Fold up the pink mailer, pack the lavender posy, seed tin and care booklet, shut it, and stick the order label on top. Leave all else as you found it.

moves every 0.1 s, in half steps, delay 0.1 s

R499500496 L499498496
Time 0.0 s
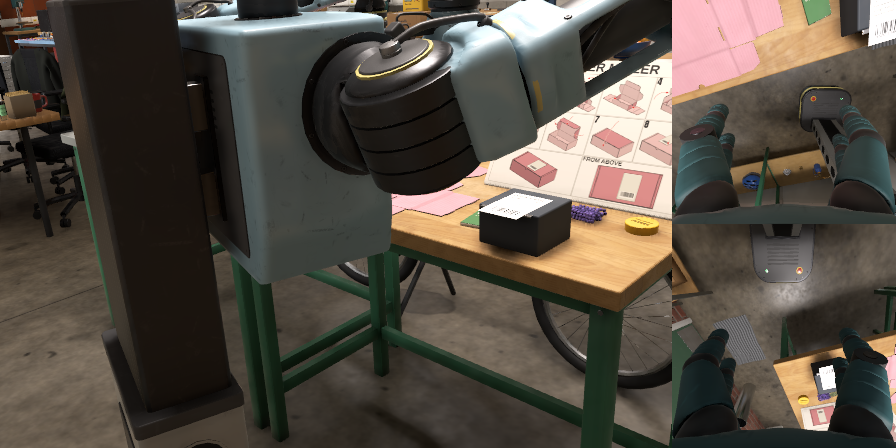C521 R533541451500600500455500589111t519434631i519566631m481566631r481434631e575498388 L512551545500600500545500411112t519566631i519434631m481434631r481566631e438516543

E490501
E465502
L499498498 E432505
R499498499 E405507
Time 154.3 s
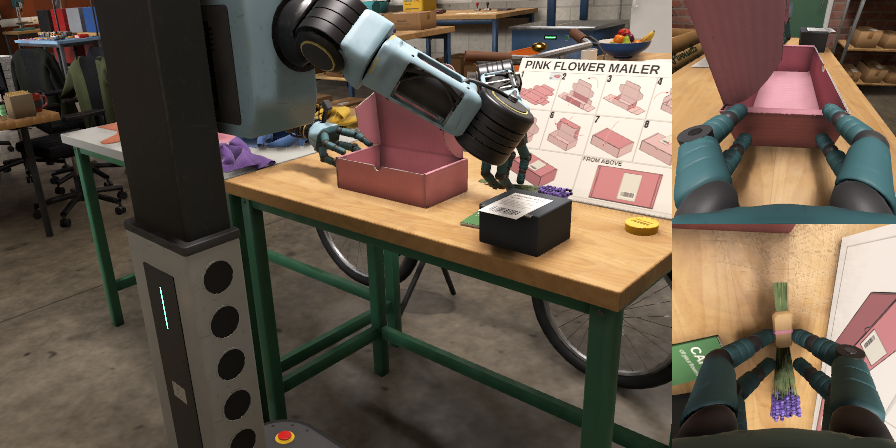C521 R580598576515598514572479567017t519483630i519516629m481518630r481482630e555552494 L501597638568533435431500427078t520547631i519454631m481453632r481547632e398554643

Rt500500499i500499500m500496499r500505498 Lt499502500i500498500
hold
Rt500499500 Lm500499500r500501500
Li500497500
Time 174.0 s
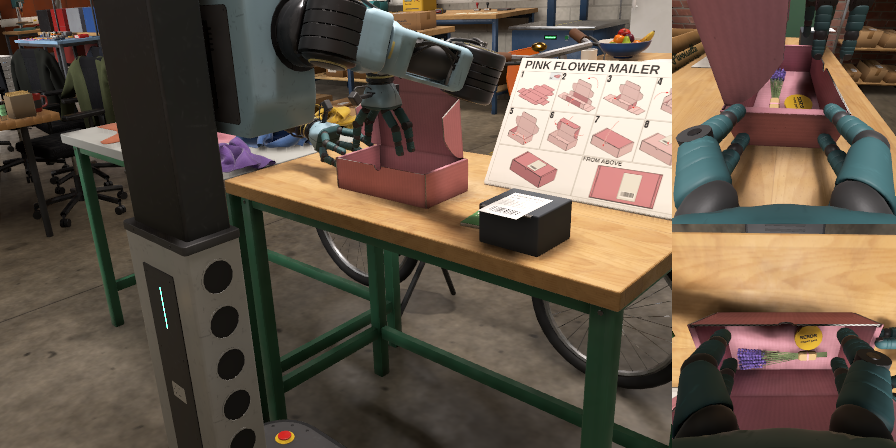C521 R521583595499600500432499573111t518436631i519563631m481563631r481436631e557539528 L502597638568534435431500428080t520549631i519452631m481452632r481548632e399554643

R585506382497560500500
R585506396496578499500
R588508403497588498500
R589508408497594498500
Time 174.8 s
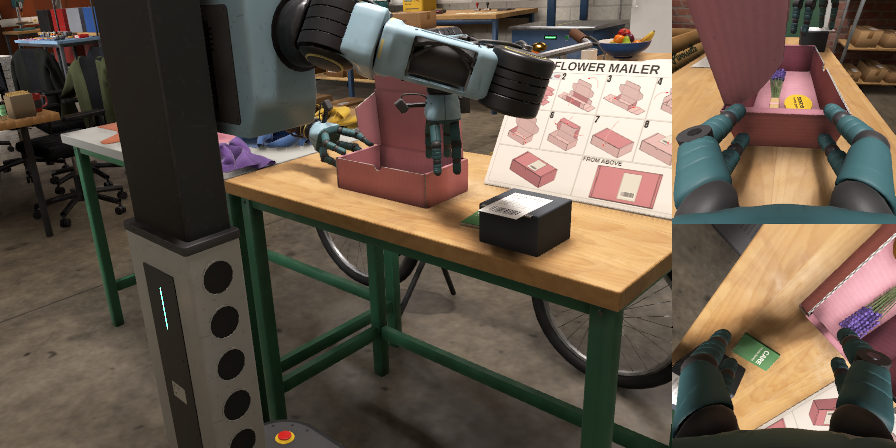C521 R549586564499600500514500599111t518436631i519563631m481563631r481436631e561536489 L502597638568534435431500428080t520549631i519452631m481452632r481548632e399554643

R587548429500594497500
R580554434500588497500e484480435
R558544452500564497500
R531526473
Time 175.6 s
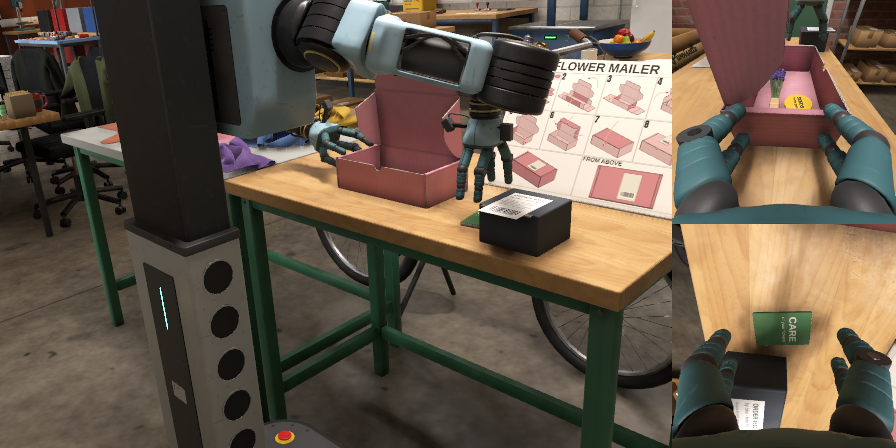C521 R564595553500600500563500577111t518436631i519563631m481563631r481436631e558533477 L502597638568534435431500428080t520549631i519452631m481452632r481548632e399554643

R498540499500498500500
R498576499t500502500i500499500m500499500r500501500
R497590498t500503501i500493502m500493502r500506502
R497576498t500504500i500495500m500495500r500505500
R497548498t500504500i500496500m500496500
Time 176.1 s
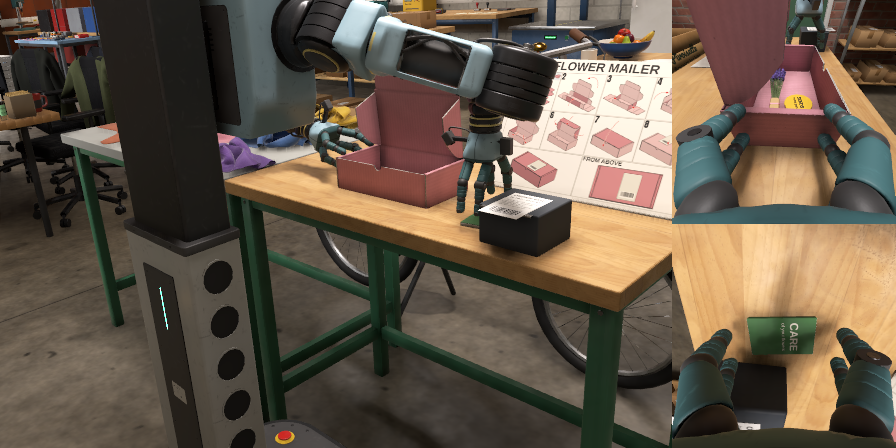C521 R564605553499600500563501578106t518439632i519561632m481560632r481439632e558537478 L502597638568534435431500428080t520549631i519452631m481452632r481548632e399554643

R498528499t500508499i500492499m500492499r500508499
Rt500501500i500497500m500497500r500502500
Rt500505501i500491502m500491502r500509502
Rt500504500i500496500m500496500r500504500
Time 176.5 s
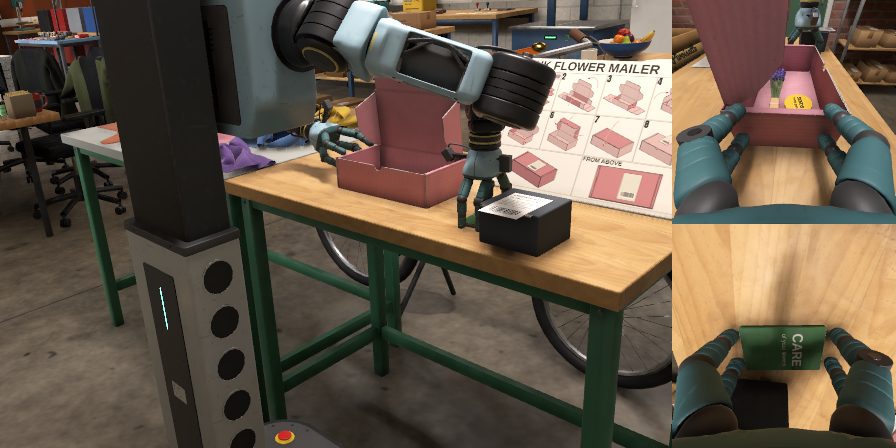C521 R563610552500600500563500578094t518444632i519555631m481555631r481445631e557538478 L502597638568534435431500428080t520549631i519452631m481452632r481548632e399554643

Rt500503499r500503499
Rt500502499
Rt500499500i500499500m500499500r500501500
Rt500504501i500493501m500493501r500506501
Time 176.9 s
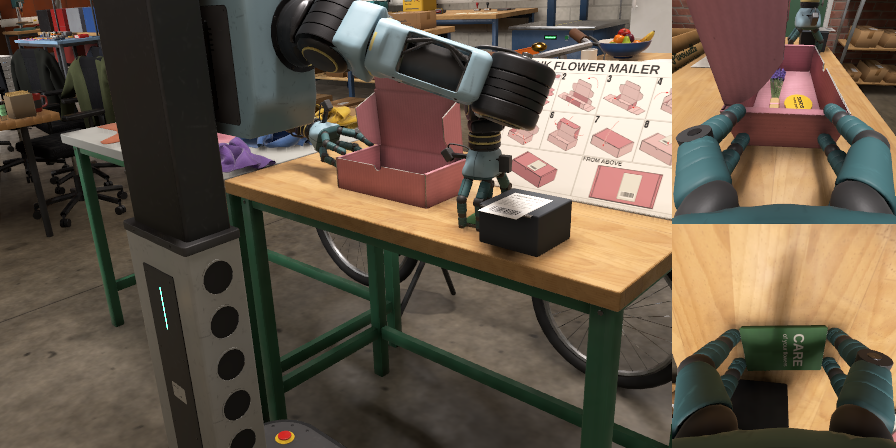C521 R563610553500600500563500578089t518447631i519553631m481552631r481447631e557538478 L502597638568534435431500428080t520549631i519452631m481452632r481548632e399554643

R497502500t500506501i500490502m500490502r500510502
R486502512
R472502527t500507501i500489501m500489501r500510501
R461502538t500506500
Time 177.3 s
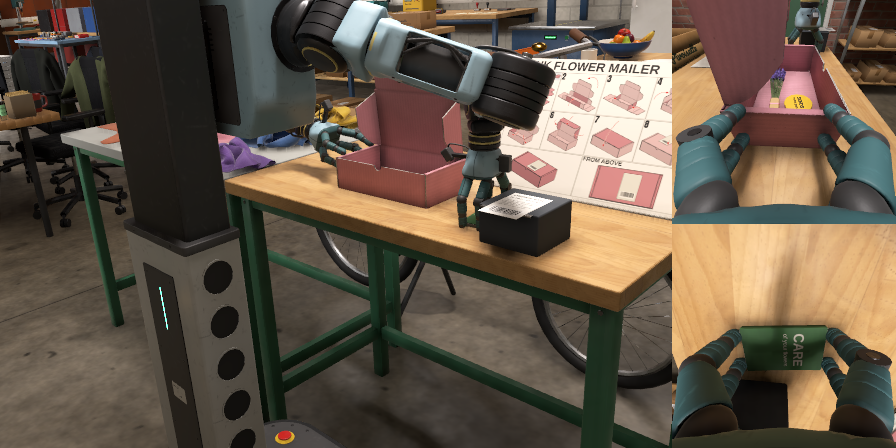C521 R563609553500600500563500578086t518449632i519551632m481551632r481449632e557539479 L502597638568534435431500428080t520549631i519452631m481452632r481548632e399554643

R459502542t500505500i500492500m500492500r500508500
R467502533t500501500i500498500m500498500r500503500
Rt500499500i500501500m500501500r500499500
Rt500497501i500503501m500503501r500497501
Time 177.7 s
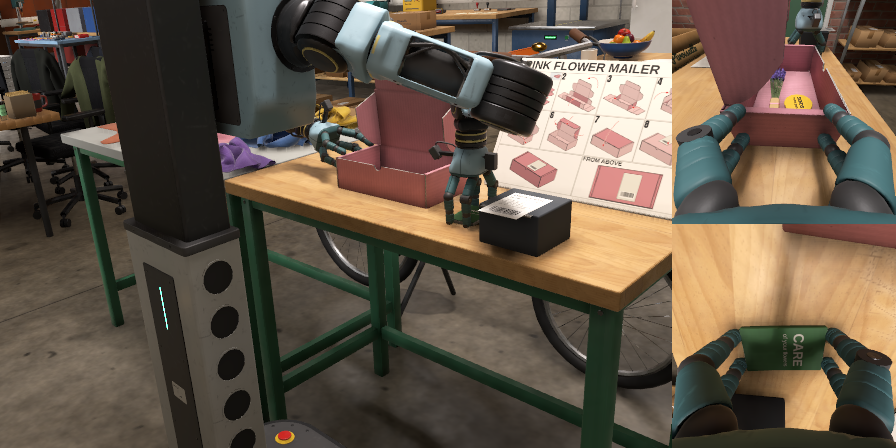C521 R557610559500600500563500578086t518448631i519551631m481551631r481449631e558542484 L502597638568534435431500428080t520549631i519452631m481452632r481548632e399554643

R496502502
hold
R498500499t500499500i500501500m500501500r500499500
R498486499
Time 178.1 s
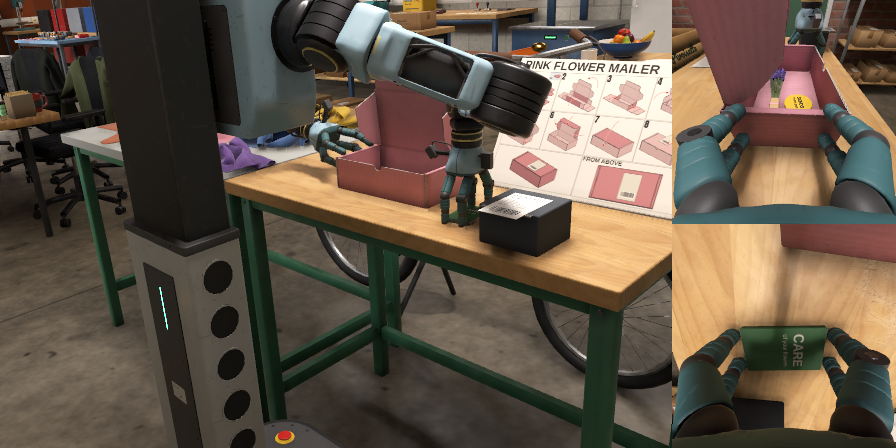C521 R556609560500600500563500578091t518446632i519554632m481554632r481446632e558542484 L502597638568534435431500428080t520549631i519452631m481452632r481548632e399554643

R498470499500494500500t500503499i500498499m500498499r500503499
R498464499500464500500t500500499i500501499m500501499r500499499
R498470496500430500500t500503500i500495500m500495500r500506500
R498478496500404500500t500504500i500497500m500497500r500503500
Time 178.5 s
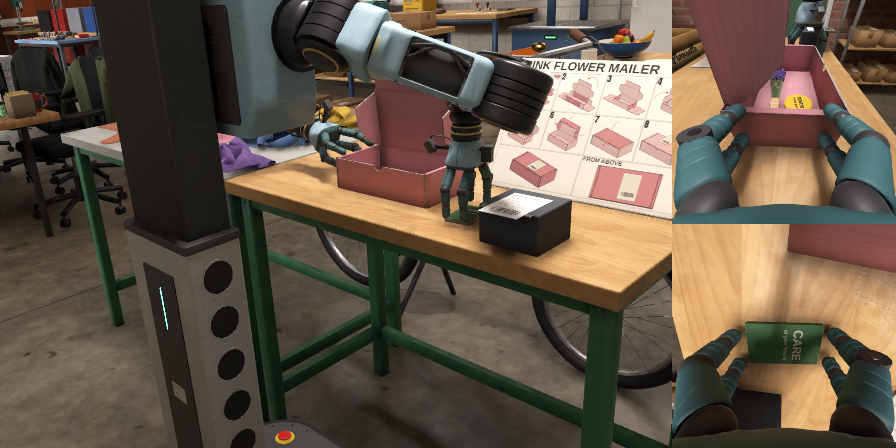C521 R556605560500600500550500586090t518447631i519553631m481553632r481447631e558540484 L502597638568534435431500428080t520549631i519452631m481452632r481548632e399554643

R498482496500392500500i500496500r500504500
R496484495500388500500t500504499i500497499m500497499r500503499e507480497
R496484495500386500500t500504500i500497500m500497500r500503500
R496484495500386500500i500497500m500496500r500503500
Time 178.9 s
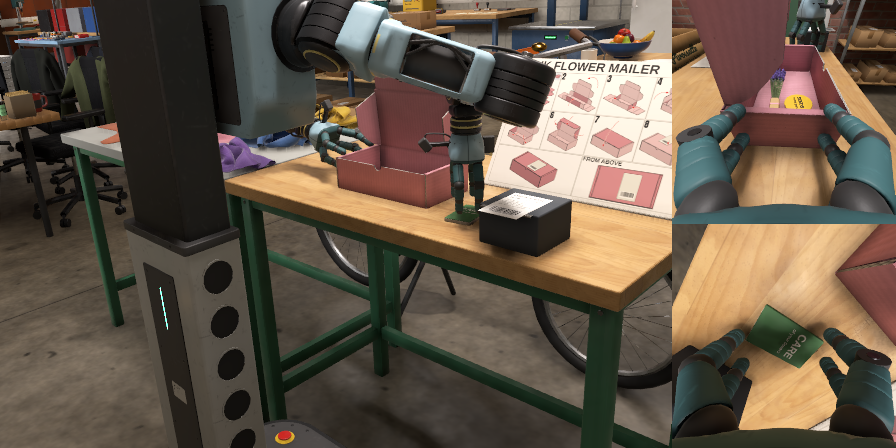C521 R556602559500600500492500600079t518452631i519548631m481549631r481452631e559537483 L502597638568534435431500428080t520549631i519452631m481452632r481548632e399554643

R498484496500386500500t500503500i500496500m500496500r500504500
R496484495500386500500t500506500i500490500m500491500r500510500
R496486495500392500500t500502500i500498500m500498500r500502500
R498490496500422500500t500498500i500501500m500501500r500498500
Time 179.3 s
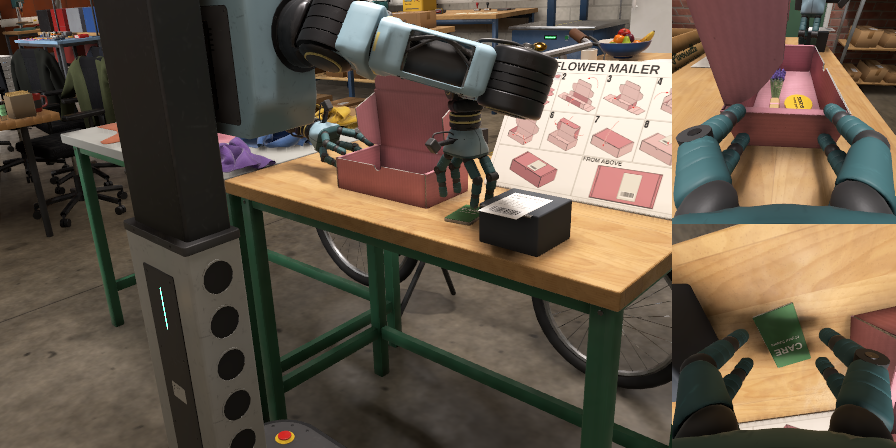C521 R555600558500600500436500577068t518457631i519542631m481543631r481458631e560535482 L502597638568534435431500428080t520549631i519452631m481452632r481548632e399554643

R498494499500456500500
hold
hold
Ri500501500
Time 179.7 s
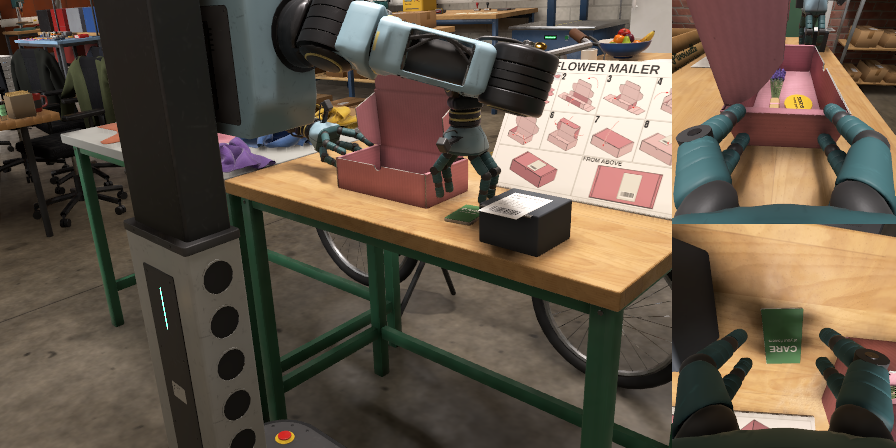C521 R555599558500600500422500563075t518454631i519545631m481546631r481454631e560535482 L502597638568534435431500428080t520549631i519452631m481452632r481548632e399554643

hold
R500512500
R498534499
R498552499t500502500i500497500m500498500r500503500
R498558499t500506500i500492500m500492500r500508500
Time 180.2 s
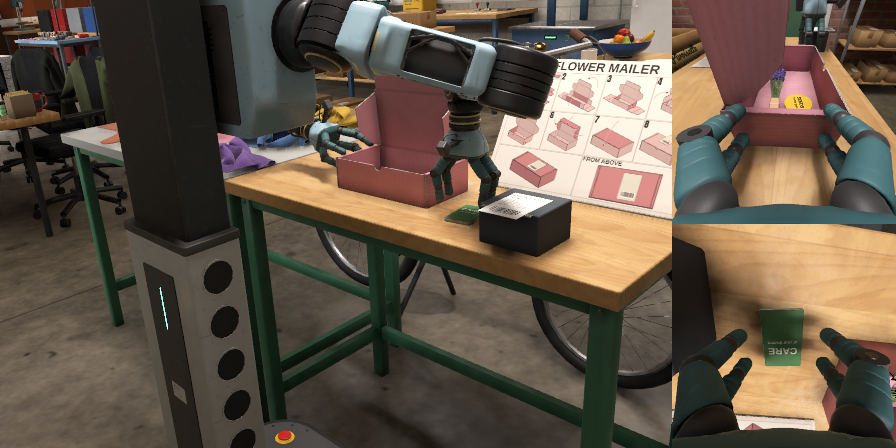C521 R555603558500600500422500563075t518454631i519545631m481545631r481454631e560536483 L502597638568534435431500428080t520549631i519452631m481452632r481548632e399554643

R498550499t500505500i500496500m500496500r500504500
R500534500t500501500i500499500m500499500r500501500
R498520499t500505500i500494500m500494500r500507500
Rt500501500i500499500m500499500r500501500
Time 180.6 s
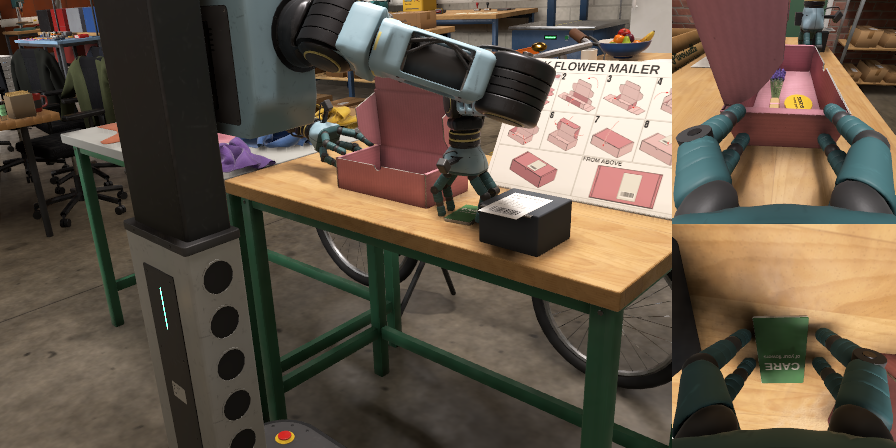C521 R555609558500600500422500563066t518458631i519541631m481541631r481459631e559539484 L502597638568534435431500427080t520549631i519452631m481452632r481548632e399554643

Rt500504500i500494500m500494500r500506500
Rt500508500i500488499m500488499r500512499
Rt500510499i500485498m500486498r500515498
R501504498t500510499i500485498m500486498r500515498
R501494498t500511499i500487498m500486498r500514498
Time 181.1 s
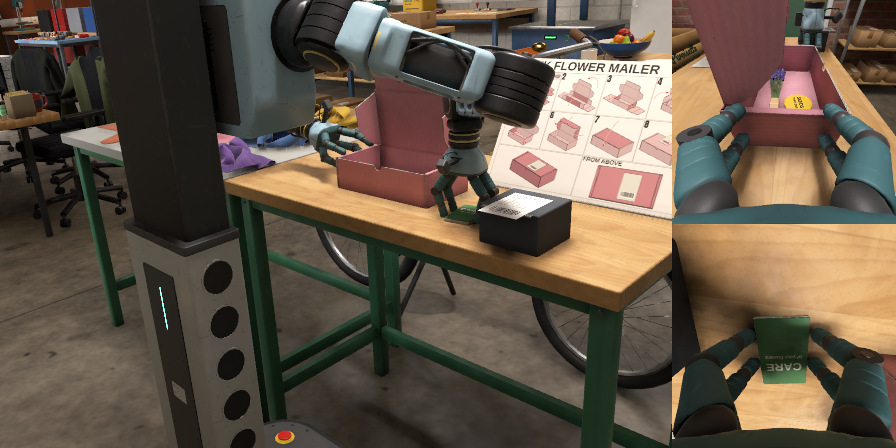C521 R555609558500600500422500563052t518464631i519533631m481534631r481466631e559539484 L502597638568534435431500428080t520549631i519452631m481452632r481548632e399554643

R501478498
R500448500
R498424499
R498432499
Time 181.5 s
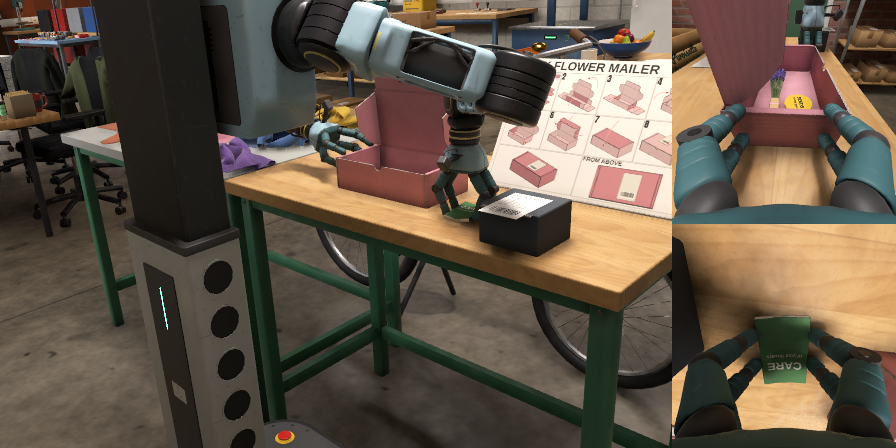C521 R555605558500600500422500563049t518467631i519532631m481533631r481467631e559537483 L502597638568534435431500427080t520549631i519452631m481452632r481548632e399554643

hold
hold
R500494500
hold
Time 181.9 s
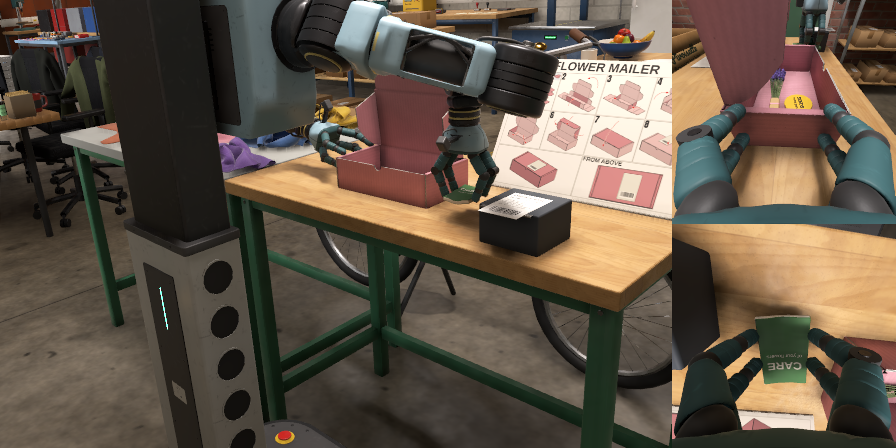C521 R555598558500600500422500563049t518467631i519532631m481533631r481467631e560535482 L502597638568534435431500428080t520549631i519452631m481452632r481548632e399554643

hold
R491452516502510497500e508486513
R478410536505518493500e515480528
R453402567507520493500
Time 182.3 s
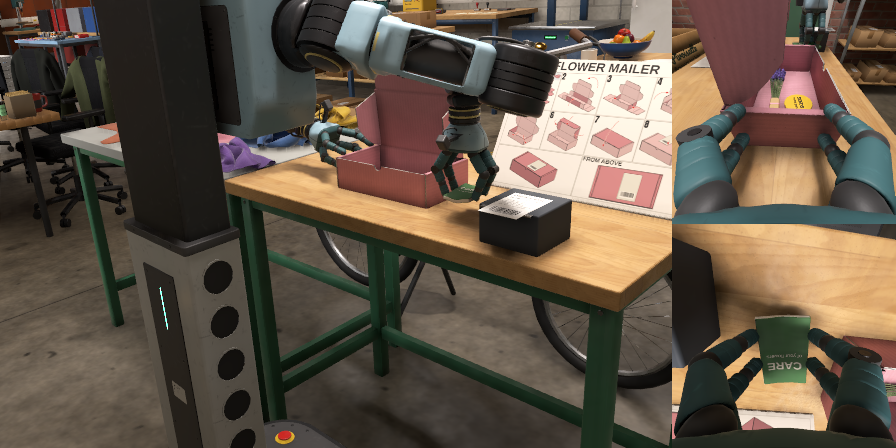C521 R554595559501600501424500565049t518467631i519532631m481533631r481467631e561533484 L502597638568534435431500428080t520549631i519452631m481452632r481548632e399554643

R429428592506516495500
R409462609
R396482617
R392494622500502500500
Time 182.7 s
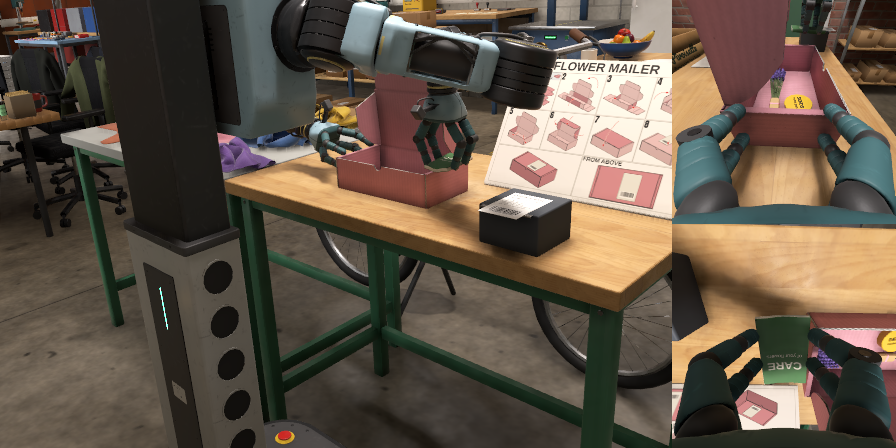C521 R544584574504600504429500571049t518467631i519532631m481533631r481467631e563536502 L502597638568534435431500428080t520549631i519452631m481452632r481548632e399554643

R394498626
R406502634
R416504641
R428514645
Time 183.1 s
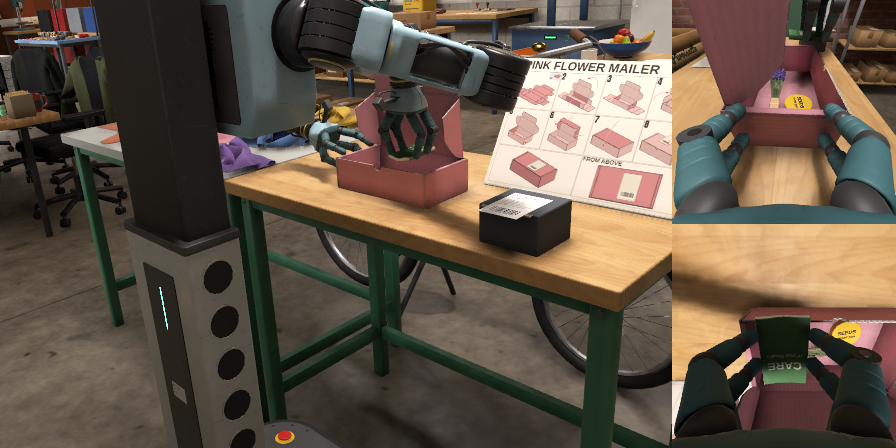C521 R528584594504600503430501571049t518467631i519532631m481533631r481467631e557540527 L502597638568534435431500428080t520549631i519452631m481452632r481548632e399554643

R437530639e426496626
R457572604
R474606565
R492606529
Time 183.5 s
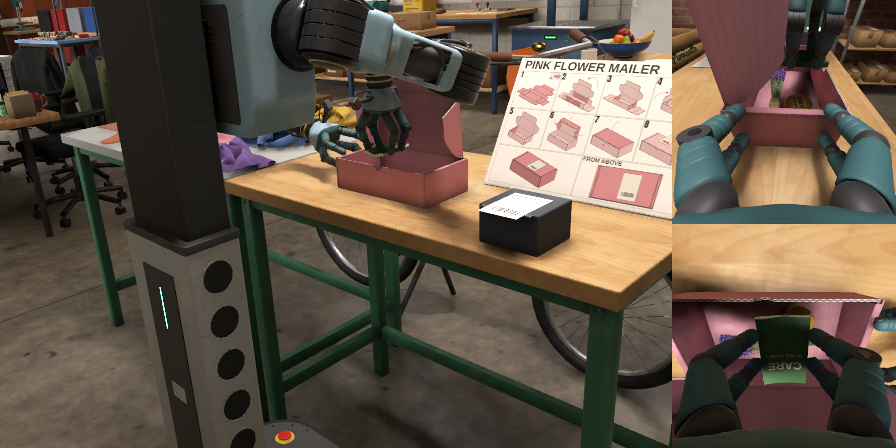C521 R518590615504600502430501571049t518467631i519532631m481533631r481467631e546541544 L502597638568534435431500428080t520549631i519452631m481452632r481548632e399554643

R499580509
R502552501
R501536498t500505500i500490499m500490499r500509499
Rt500502500i500497500m500496500r500503500
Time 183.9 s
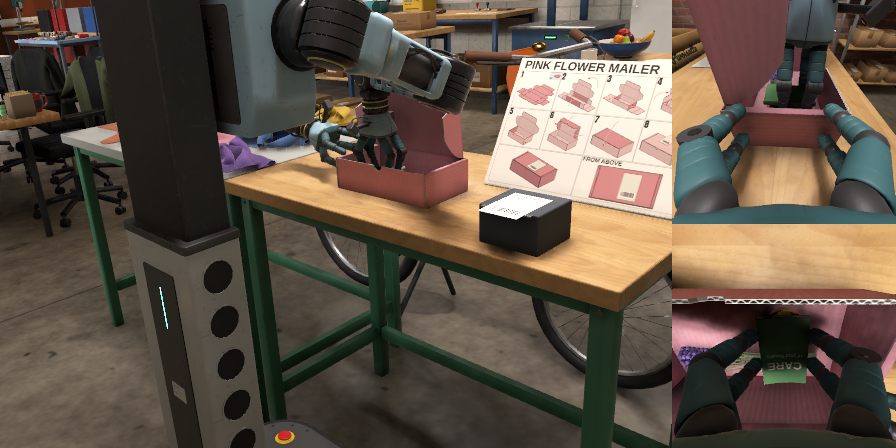C521 R517603617504600503430501571049t518467631i519532631m481533631r481467631e543545545 L502597638568534435431500427080t520549631i519452631m481452632r481548632e399554643

Rt500499500i500501500m500501500r500499500
R502504497t500497500i500503500m500503500r500497500
Rt500496500i500505500m500505500r500496500
Rt500493500i500507500m500507500r500493500
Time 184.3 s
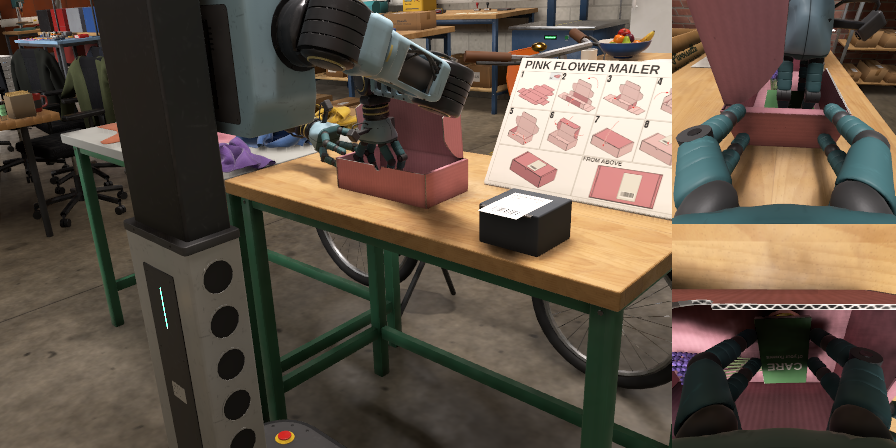C521 R517605617504600503430500571055t518464631i519535631m481536631r481465631e543546544 L502597638568534435431500428080t520549631i519452631m481452632r481548632e399554643

Rt500495500m500505500r500494500
Rr500496500
R501498498i500501500
R501486498
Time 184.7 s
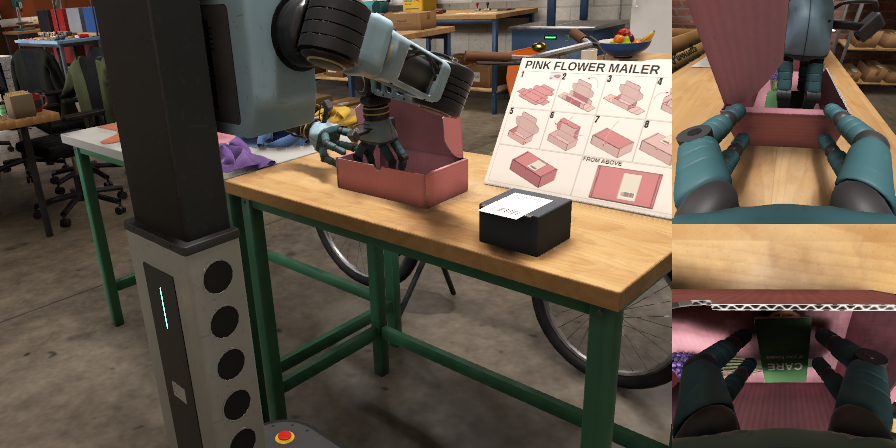C521 R517605617504600503430500571066t518459631i519541631m481541631r481459631e543546544 L502597638568534435431500428080t520549631i519452631m481452632r481548632e399554643

R500466497t500494500i500506500m500506500r500494500
R496426492t500489500i500511500m500511500r500489500
R491392484504506498500
R491382479513528492500
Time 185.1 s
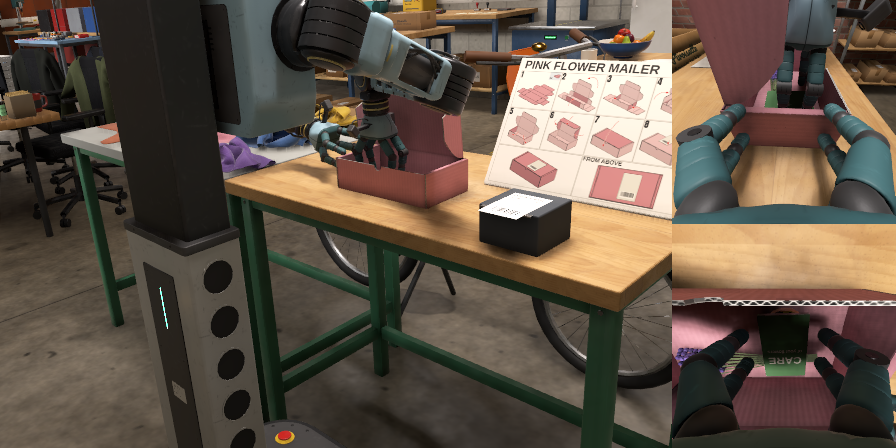C521 R517598617504600504430500571080t518451631i519547631m481547631r481453631e545543544 L502597638568534435431500428080t520549631i519452631m481452632r481548632e399554643

R494394474522550486500e528470485
R497410473530568485500
R501418471536576484500
R502420472541578487500e520478485
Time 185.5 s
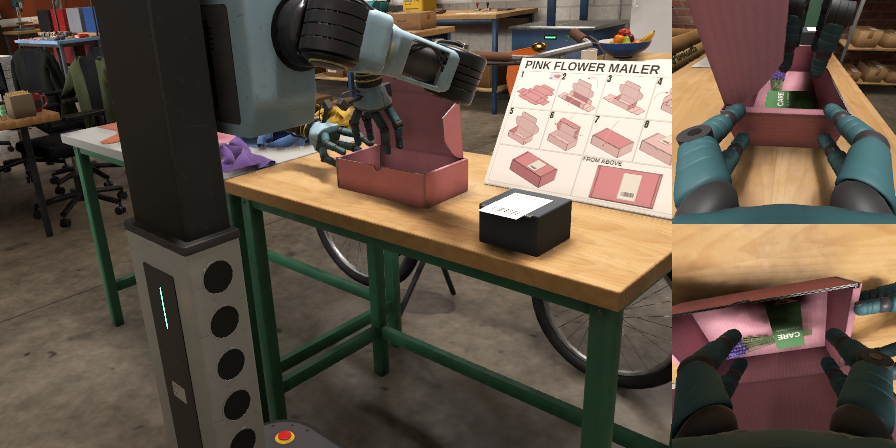C521 R516581613513598514450494587087t518448631i519552631m481552631r481448631e549539541 L502597638568534435431500428080t520549631i519452631m481452632r481548632e399554643

R503420475544578489500e524456490
R505422479547576492500e527440492
R508424486551574494500e525430496
R512426494553572498500e517432500
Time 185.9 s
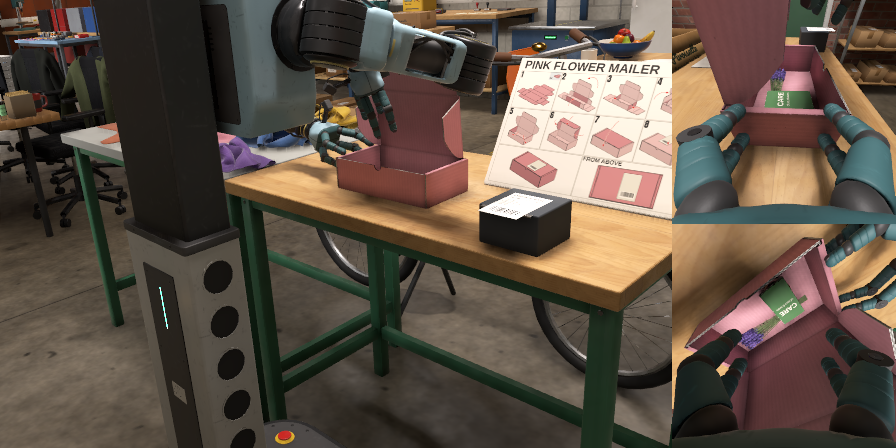C521 R517569610528592529489474596087t518448631i519552631m481552631r481448631e553531540 L502597638568534435431500428080t520549631i519452631m481452632r481548632e399554643

R516426501556570500500e512440501
R520428509558568504500e510452500
R521430515561566506500e506452502
R525430520565562509500e504460501
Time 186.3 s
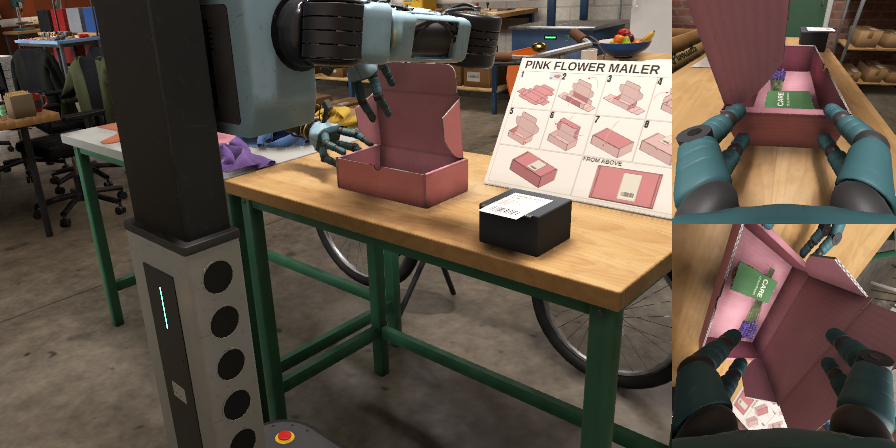C521 R520557611542581542524446581088t518448631i519552631m481552631r481448631e555523540 L502597638568534435431500428081t520549631i519452631m481452632r481548632e399554643

R524432522564556510500e502476501
R519450515547540506500
hold
R503488502512510501500
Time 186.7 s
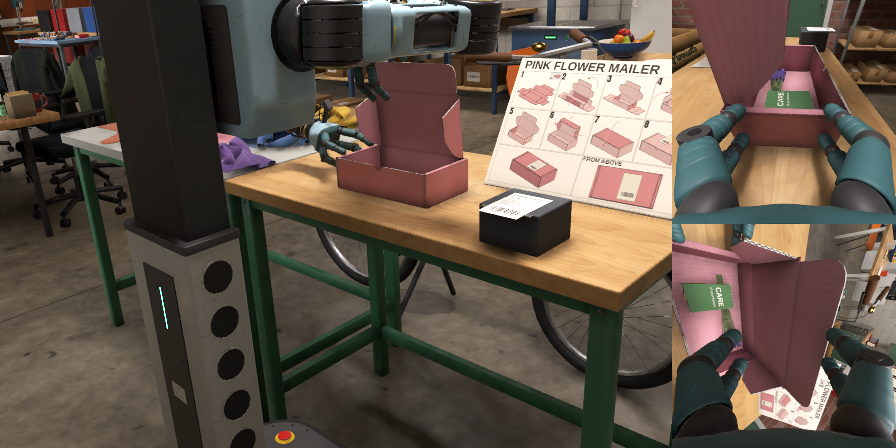C521 R523547615552568551546427550088t518448631i519552631m481552631r481448631e555519540 L502597638568534435431500428081t520549631i519452631m481452632r481548632e399554643

hold
hold
hold
R527512524 L500510497
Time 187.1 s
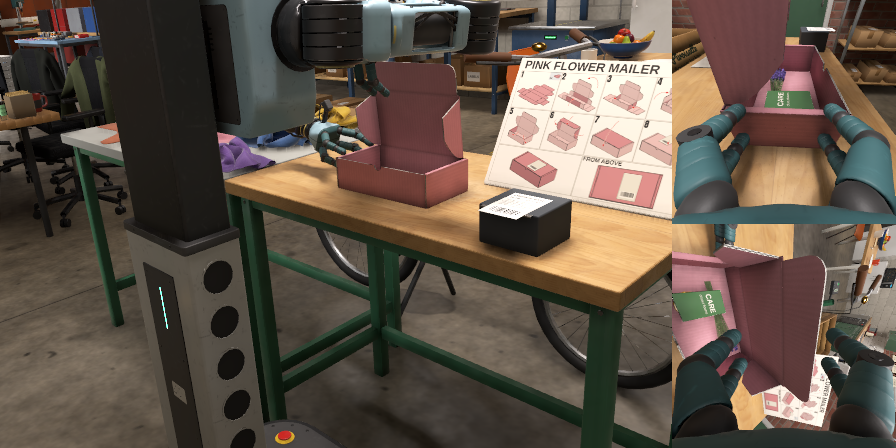C521 R524546615553567552548425547088t518448631i519552631m481552631r481448631e554519541 L502597638568534435431500428081t520549631i519452631m481452632r481548632e399554643

R553526547 L500514497
R558544553
R542556537t500496500i500504500m500504500r500496500 L500514497
R504560501506498495500
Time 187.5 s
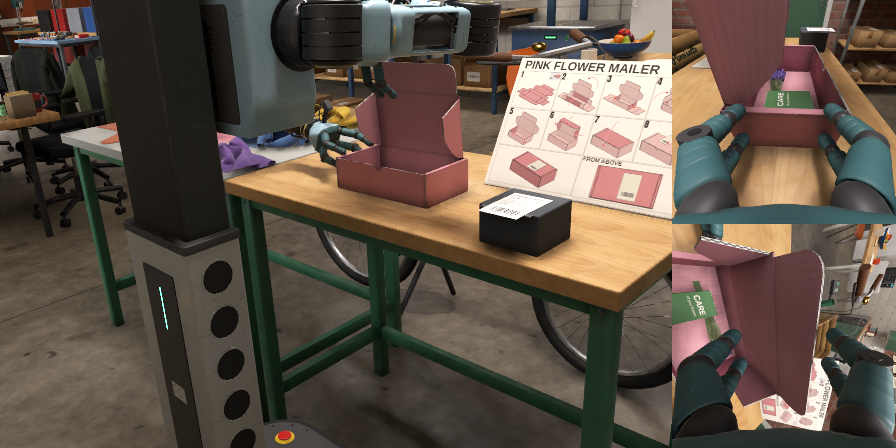C521 R530550621553567552548426547088t518448631i519552631m481552631r481448631e555522540 L502597638568533435431501428080t520549631i519452631m481452632r481548632e399555643

R472558471512498489500t500495500i500506500m500506500r500494500e498526496
R462556461520498478500t500495500i500506500m500506500r500494500
R470554469528500471500t500495500i500506500m500506500r500494500
R491554489534500465500t500494500i500508500m500508500r500493500
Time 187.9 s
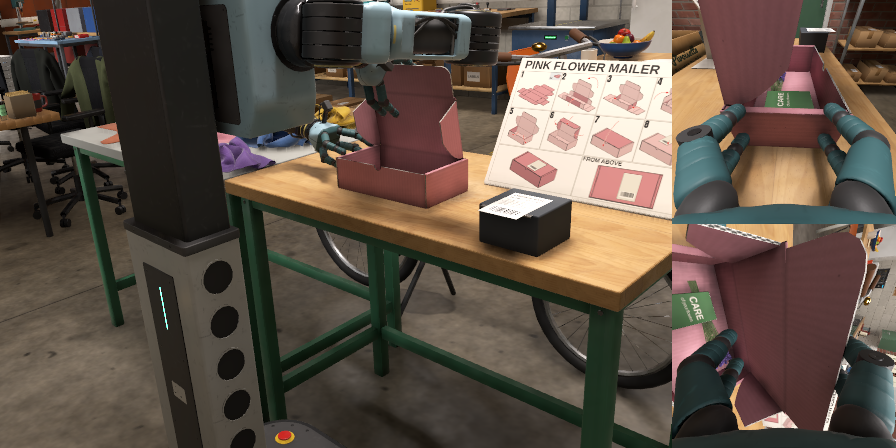C521 R527559618558559557542419541101t518441631i519559631m481559631r481442631e554526539 L502597638568533435431501428080t521549631i519452631m481452632r481548632e399555642

R507554505539500462500t500495500i500508500m500507500r500494500
R515560513540500460500t500493499i500509499m500508499r500493499e480532518
R526570523538500460500i500504500m500503500r500495499e476536520
R538578534531498466500t500493497i500502500m500502500r500493497e477534518
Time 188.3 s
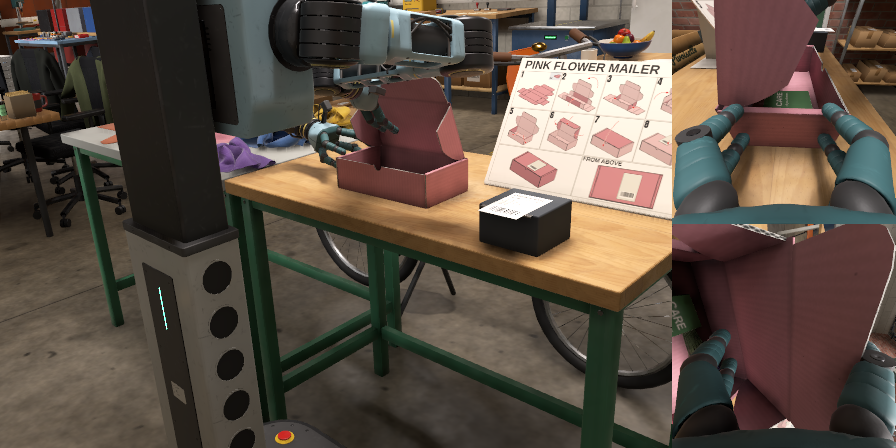C521 R526564618568531566523405521111t518434631i519576626m481576626r481434631e551531542 L501597638568533435431501428081t520546631i519449631m481452632r481548632e399555642

R545568541527498472500t500495497r500494497
R539554535519498479500t500495497i500500499m500501499r500494497
R529544528513500485500
R522532518i500498500m500498500
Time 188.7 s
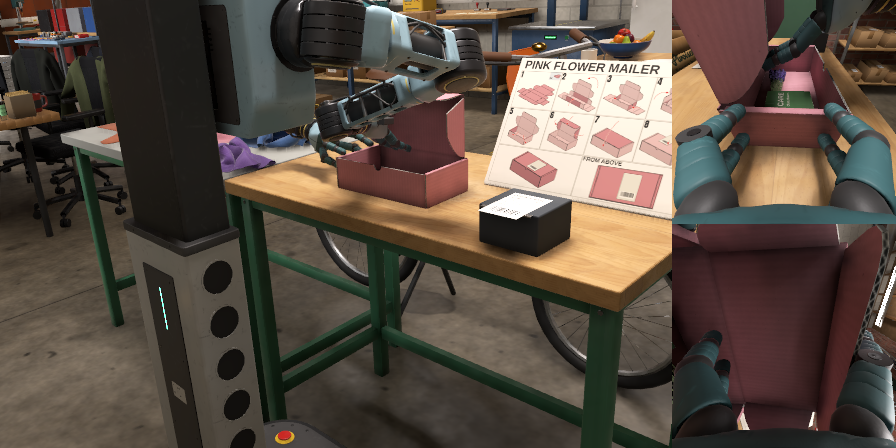C521 R533575623571510570508401507111t518427627i519577626m481578626r481428628e548536544 L502597638569533435431501427081t521549631i519452631m481452632r481548632e399555642

R511518508i500498500m500497500r500499499
R494492491497500505500i500497500m500496501
R477466477489500512500t500501501i500496502m500496502r500503502
R472440471482500519500t500504502i500492504m500492504r500508504e524464487
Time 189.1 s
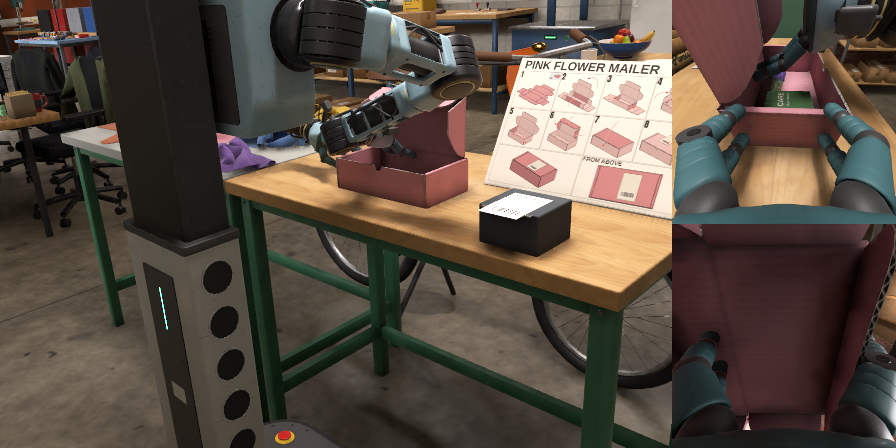C521 R533576624571508570506400506111t518427627i519575625m481575625r481426627e548537544 L502597638569533435431501427081t521549631i519452631m481452632r481548632e399555642

R475418473473500528500t500507503i500489505m500489505r500512505e529450483
R483394479452502547500e537432475
R489374485432502569500t500505502i500492504m500492504r500508503e536424474
R491372489417500584500t500509504i500487505m500487505r500511503e523430484
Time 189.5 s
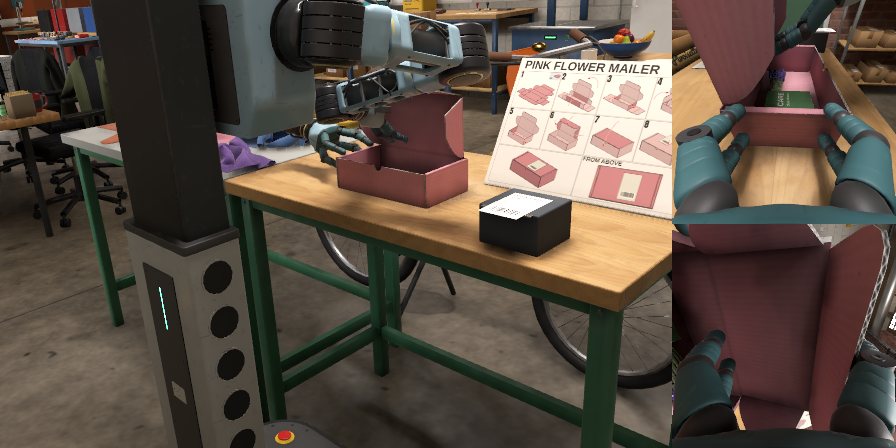C521 R530564620568533565524406523111t518433630i519566630m481566630r481437632e553528540 L502597638569533435431501427081t521549631i519452631m481452632r481548632e399555642

R493382495412498590500t500511503i500487504m500487504r500513502e508438503
R506400509414496591500t500511500i500490499m500490499r500506498e490438525
R518418523418496589500t500508499m500494498r500505498e475422539 Le500502500
R520444527427496583500t500507498i500496497m500495497r500504497e465424546
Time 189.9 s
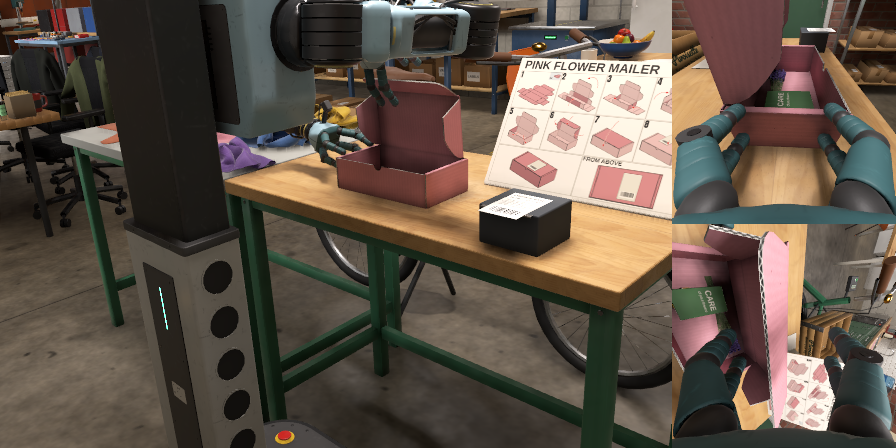C521 R530549619540584535560446559092t518445632i519553633m481553633r481447633e553517543 L502597638569533435431501427081t521549631i519452631m481452632r481548632e399555643

R517472521437498573500t500510499i500492499m500492499r500508499e457432551
R510490514457500551500t500511500i500489500m500490500r500510500e465458536
Rt500512500i500488500m500488500r500512500
Rt500512500i500488500m500489500r500512500
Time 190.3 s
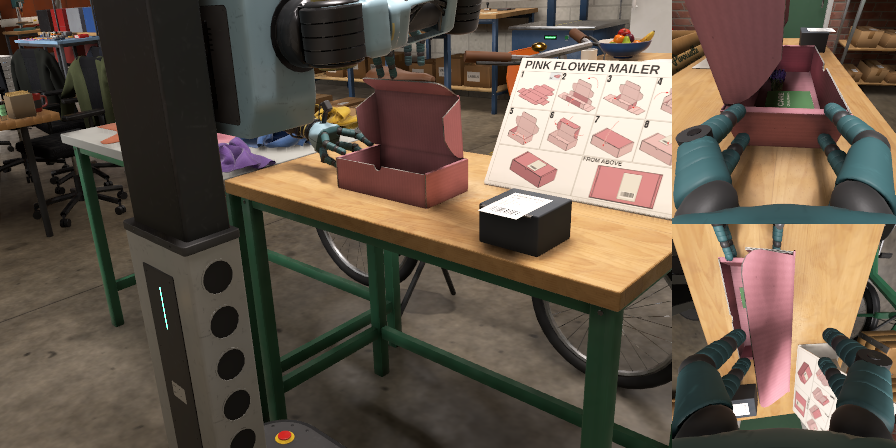C521 R531544622505600504571494570072t518456631i519545631m481545631r481455631e547509549 L502597638569533435431501427081t521549631i519452631m481452632r481548632e399555643

Rt500501500i500499500m500499500r500501500
Rt500504499i500493499m500494499r500506499
R501500498t500503500i500495500m500495500r500504500
Ri500495500m500495500
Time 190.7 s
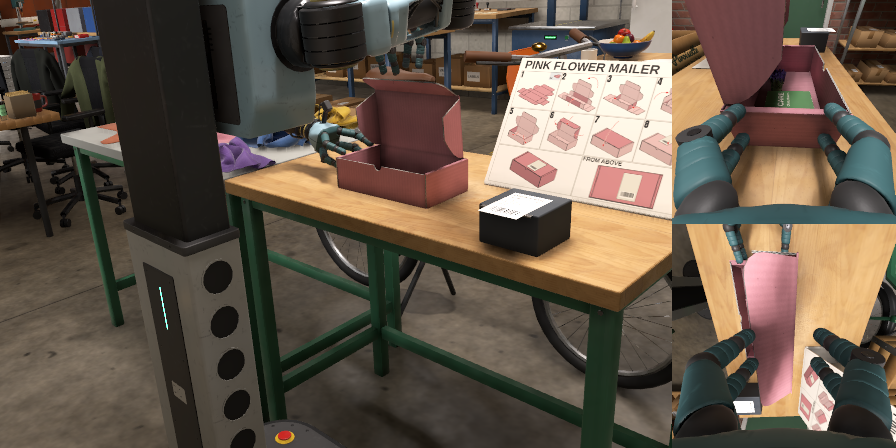C521 R531544622502600502571497570057t518463631i519537631m481538631r481463631e547508549 L502597638569533435431501427081t521549631i519452631m481452632r481548632e399555643

hold
R503504500499500502500t500506499i500492499m500492499r500508499
R506514502498500503500t500501500i500499500m500499500r500501500
R508524506495500507500
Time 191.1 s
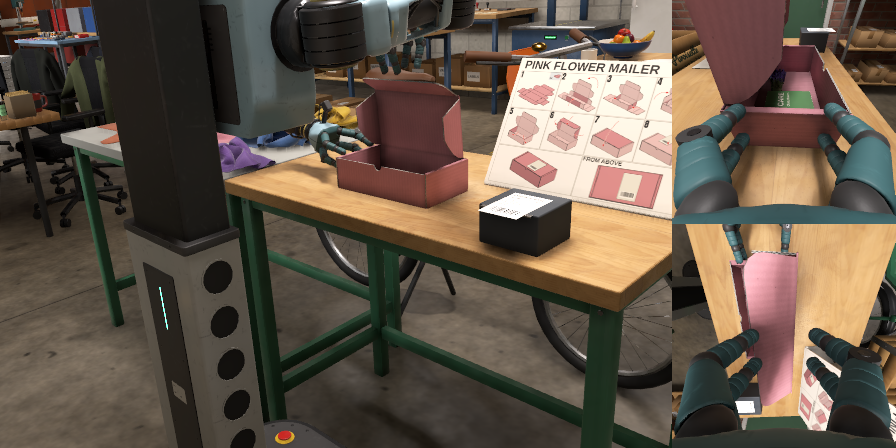C521 R531544622502600502571497570046t518469631i519531631m481532631r481469631e547509549 L502597638569533435431501427081t521549631i519452631m481452632r481548632e399555643

R510534507493500507500
R496544495493500507500i500502500
R468556465494500505500
R439570438
